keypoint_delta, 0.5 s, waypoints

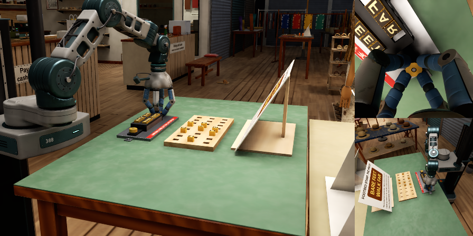R -72 366 1423, 0 100 -1, 16 0 99, 20, tips 0 -19 157, 19 0 157, 0 20 157, -20 0 157. Base. Camera 400, 0 27 96, 100 0 0

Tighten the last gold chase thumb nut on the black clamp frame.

R500500500482500532517500469t500515493i479500488m500479489r522500488 B500500500
